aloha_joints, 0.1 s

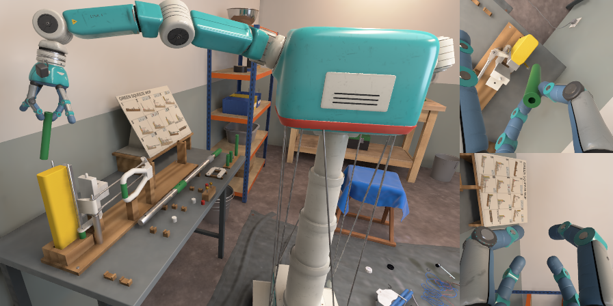R joints 80 35 -94 123 124 24 -2, 307 125 450, 3 100 -2, 71 0 71, 42, tips 0 -28 123, 28 0 123, 0 28 123, -28 0 123. L joints 91 148 -146 30 123 -70 -124, -315 807 404, -25 12 -96, -92 28 27, 12, tips 0 12 123, 87 0 116, 0 -13 123, -89 0 115. Torso joints 609. Base. Camera -920 295 584, 93 7 -37, 9 -99 4
[1.594, 2.585, -2.549, 0.528, 2.141, -1.220, -2.170, 0.09, 0.000, 0.012, 0.123, 0.087, 0.000, 0.116, 0.000, -0.013, 0.123, -0.089, 0.000, 0.115, 1.401, 0.607, -1.641, 2.141, 2.157, 0.416, -0.038, 0.33, 0.000, -0.028, 0.123, 0.028, 0.000, 0.123, 0.000, 0.028, 0.123, -0.028, 0.000, 0.123, 0.609, 0.000, 0.000, 0.000]

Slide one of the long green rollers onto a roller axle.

[1.587, 2.590, -2.546, 0.544, 2.144, -1.212, -2.164, 0.00, 0.000, 0.009, 0.122, 0.087, 0.000, 0.116, 0.000, -0.008, 0.121, -0.091, 0.000, 0.113, 1.398, 0.606, -1.642, 2.139, 2.154, 0.415, -0.038, 0.33, 0.000, -0.027, 0.123, 0.027, 0.000, 0.123, 0.000, 0.027, 0.123, -0.028, 0.000, 0.123, 0.610, 0.000, 0.000, 0.000]
